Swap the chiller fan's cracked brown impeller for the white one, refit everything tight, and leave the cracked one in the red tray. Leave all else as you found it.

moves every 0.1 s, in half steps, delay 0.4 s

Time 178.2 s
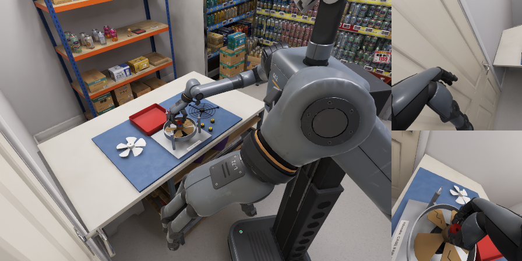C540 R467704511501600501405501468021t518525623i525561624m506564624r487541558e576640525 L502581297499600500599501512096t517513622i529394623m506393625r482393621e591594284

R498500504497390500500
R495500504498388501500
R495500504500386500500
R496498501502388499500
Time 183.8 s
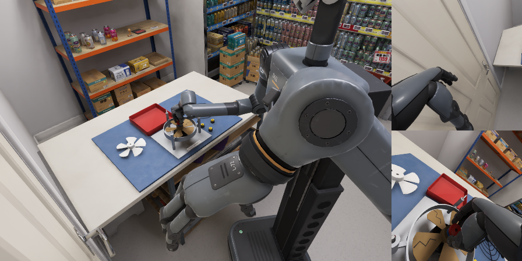C540 R467704512501600500437500577028t517520623i525563626m506565625r487541566e572665494 L501581297500600500599500512096t517513622i529394623m506393625r482393621e591594284

R503500497497396500500r500500497
R502500499497398500500r500500497e441416563
R501500502497402500500r500500497
R503500503497404500500
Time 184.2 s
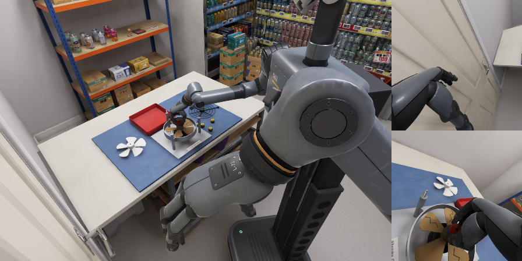C540 R467704511501600501400501506022t517524623i525561624m506563624r487541564e579651516 L501582297500600500599500512096t517513622i529394623m506393625r482393621e591594284

R501498504498396501500m500492498r500501498
R501498504498390501500
R500500506497388500500
R498500504499388498500m500492497r500501498
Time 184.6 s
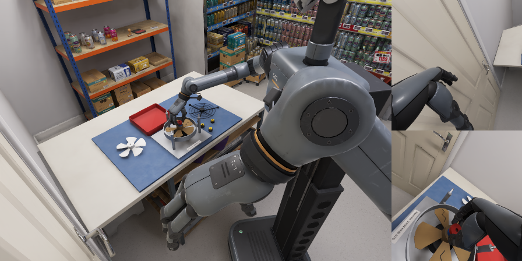C540 R467704511501600501423501436022t517523623i525560625m506563624r487541560e569634530 L502581297499600500599500512096t517513622i529394623m506393625r482393621e591594284

R498498504502388499500
R497498505502390499500
R495498504500404497500
R497498503502426499500t500515497i499492497m500493497
